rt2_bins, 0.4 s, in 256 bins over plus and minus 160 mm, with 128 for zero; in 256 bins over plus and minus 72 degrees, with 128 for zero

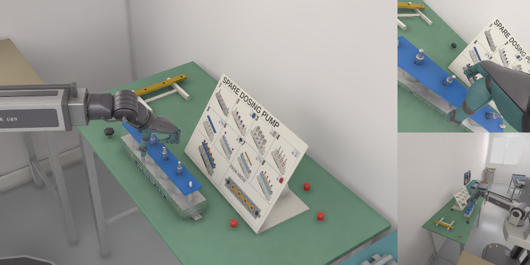R 609 -194 129, -2 -1 -100, 99 10 -2, 93, tips 15 -10 122, 24 104 119, 6 105 123, -9 31 79, -19 33 71. Base. Camera 86 -1389 1220, 38 68 -63, 87 -49 -1

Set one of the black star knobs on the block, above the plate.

0 127 140 133 128 128 126 21 128 135 128 128 122 130 128 122 128 128 128 127 128 128 130 128 128 128
